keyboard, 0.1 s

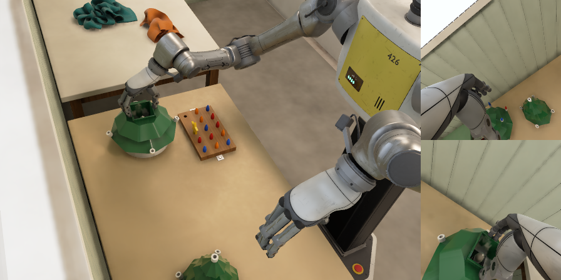R -173 904 927, -1 100 -1, -94 -2 -34, 67, tips 11 7 134, 26 91 136, 7 91 135, -11 47 60. L 183 617 350, 0 100 0, 91 0 41, 104, tips 9 10 133, 25 -112 135, 6 -113 135, -11 -113 131. Base. Camera 1059, 4 75 66, 100 -6 0

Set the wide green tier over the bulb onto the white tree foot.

R> f2 x15
